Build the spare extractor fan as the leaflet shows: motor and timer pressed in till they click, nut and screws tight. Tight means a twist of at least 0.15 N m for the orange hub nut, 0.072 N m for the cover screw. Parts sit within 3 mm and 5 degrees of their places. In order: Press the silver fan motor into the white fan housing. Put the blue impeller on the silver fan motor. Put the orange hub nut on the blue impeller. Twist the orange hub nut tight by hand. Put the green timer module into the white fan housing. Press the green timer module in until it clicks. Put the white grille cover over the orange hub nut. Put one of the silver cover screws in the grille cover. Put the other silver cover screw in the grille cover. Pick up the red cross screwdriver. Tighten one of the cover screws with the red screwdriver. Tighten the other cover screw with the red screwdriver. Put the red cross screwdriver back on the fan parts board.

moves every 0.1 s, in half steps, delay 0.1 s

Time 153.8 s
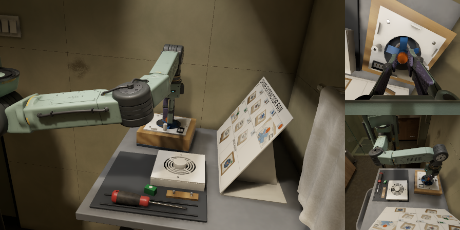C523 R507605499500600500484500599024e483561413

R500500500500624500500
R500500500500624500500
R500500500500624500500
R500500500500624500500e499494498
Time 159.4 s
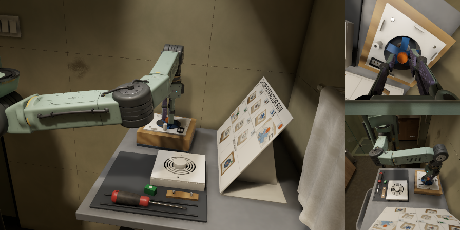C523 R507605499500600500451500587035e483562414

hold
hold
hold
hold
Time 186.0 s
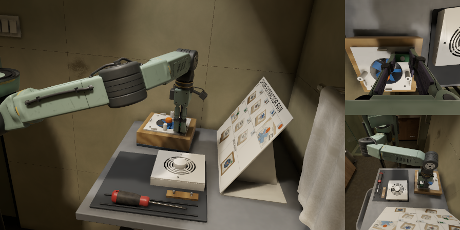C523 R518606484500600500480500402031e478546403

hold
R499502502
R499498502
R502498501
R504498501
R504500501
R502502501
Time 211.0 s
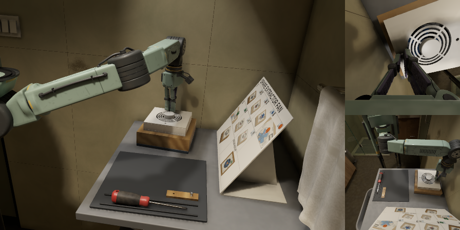C523 R508600516500600500437500422008e477543431

R505502504500602500500
R506502502500600500500
R506502502500596500500
R504502501500562500500
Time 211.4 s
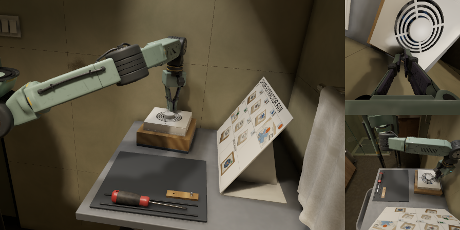C523 R509600516500600500402500482008e476540433

hold
hold
hold
R500502500500500500510
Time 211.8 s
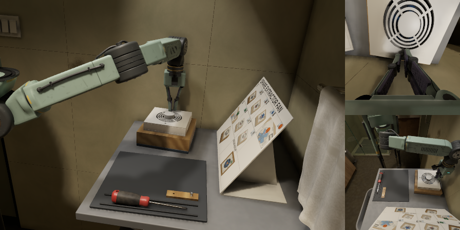C523 R510600517500600500400500501008e475540433

hold
hold
hold
hold
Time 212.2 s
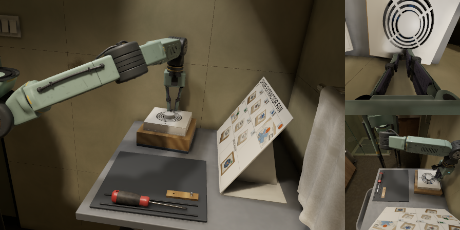C523 R510601517500600500400500502018e475540433

hold
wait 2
R501472498500498500500
R501446490501494498503
R502448457503480490500e501482446
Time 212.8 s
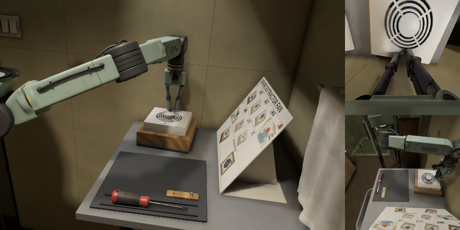C523 R510595516501600500400501500019e475537432

R503470418502462484500e515506394
R508492384502446478500e523536355
R510500370499438473500e510536341
R512506364499436468500e488522338
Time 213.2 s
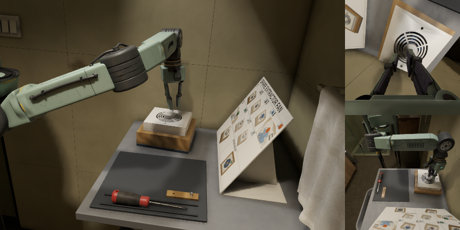C523 R511592494516599504407516466021e477541405

R508506369494436469500e466508347
R509508367490438470500e453512351
R510508363486438467500
R509508367485442467500
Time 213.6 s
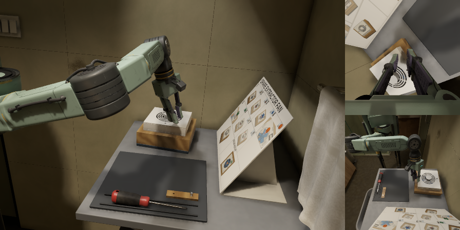C523 R513593467535593510437532429021e468544374

R507508365481442465500
R507508367478442467500
R510508363475444464500
R509508367473448463500
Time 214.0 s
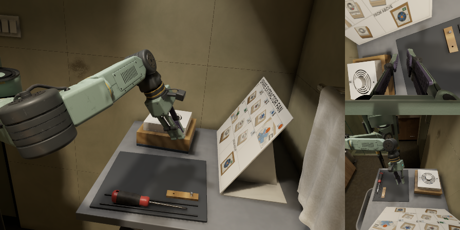C523 R514595439553584516480530407021e447551347

R509506365471448463500
R507506371469452464500
R507506381470458467500
R505506408475468472500
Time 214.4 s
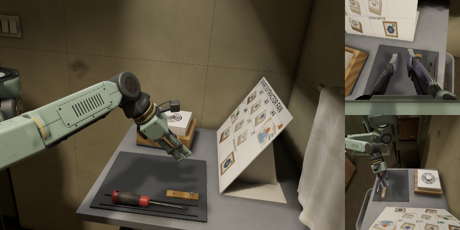C523 R516596413567572520519509402021e419562330

R504502443485480481500
R501502473490490491500
hold
hold
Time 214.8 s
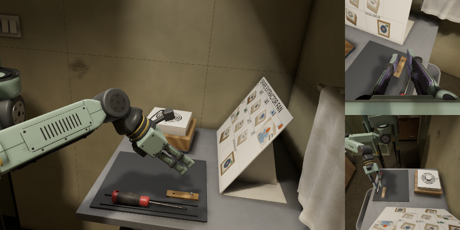C523 R516596405571567521529500404021e410566327

hold
hold
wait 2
R506512502496500515500
R512524503491500533500
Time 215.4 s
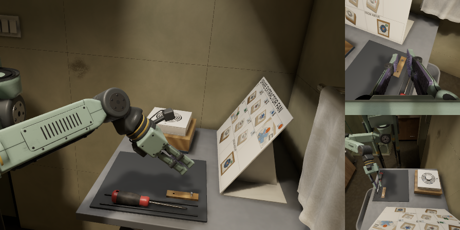C523 R516597405569570520528500404021e412564328

R517534505487500546500
R519538505484500556500
R519538505481500559500
R519538505481500559500
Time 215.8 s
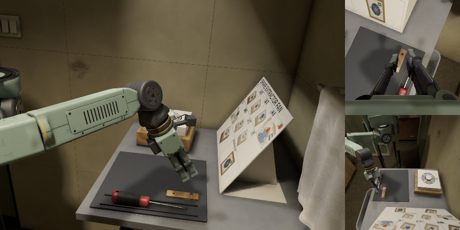C523 R520605406538592512529500404021e431553336

R517540507482500557500
R515540506484500549500
R511544505488500536500
R506546502494502521500
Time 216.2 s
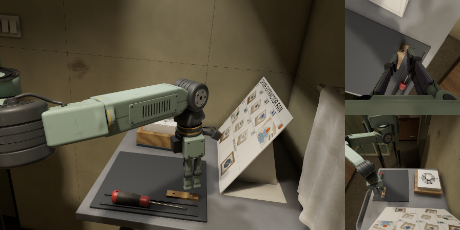C523 R523613407504600501529500404021e451551350

R502540499
R501530498499500502500
R500518500
R500508500498500499479
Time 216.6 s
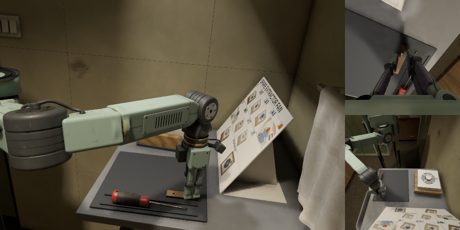C523 R524619407499600501528501404021e453554351

hold
hold
hold
hold
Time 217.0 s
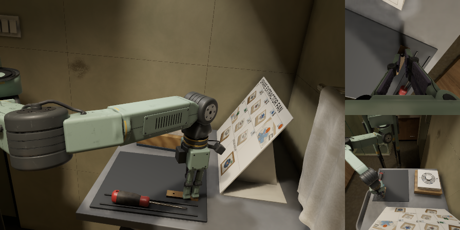C523 R524620407500600500528500404008e453554351

hold
hold
hold
R500484500
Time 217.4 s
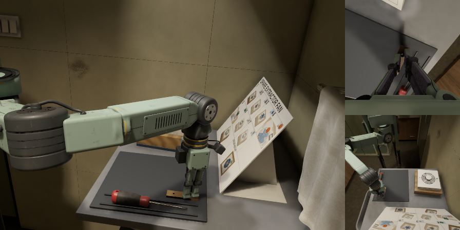C523 R524620407500600500528500404008e453554351

R500464500
R500432500
R499412502500498500500
R498404506500490500500
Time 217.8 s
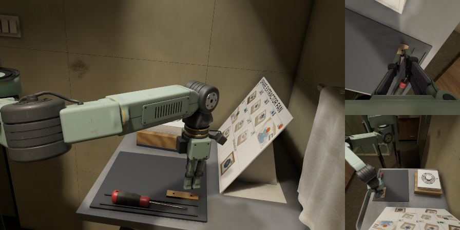C523 R524607407500600500529500404008e452548352

R496410515500478500500
R493428531500456500500
R489454545500436500500
R485478560499416502500
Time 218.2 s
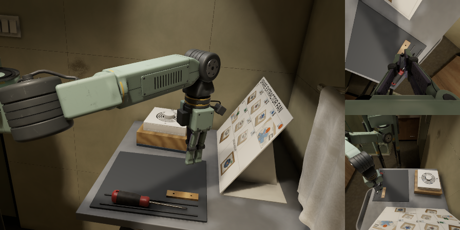C523 R522593411501600500549500413008e452543354

R482492570499402502500
R482498578500392500500
R481500576500394500500
R481500576502394501500
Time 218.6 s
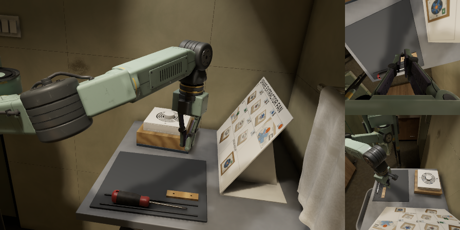C523 R518591428500600500597500474008e460546361

R480502578502390501500
R480502578500390500500
R481500576500394500500
R483498576500392500500e530502548
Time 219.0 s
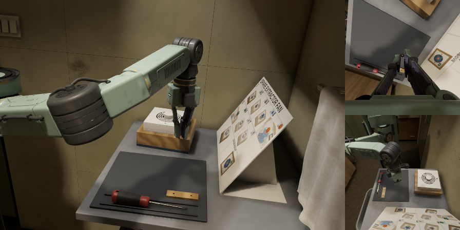C523 R514591444500600500587500550008e467550369

R483500576500390500500e524490548
R480502578500390500500e525496551
R480500578502390501500
R481500576502392501500
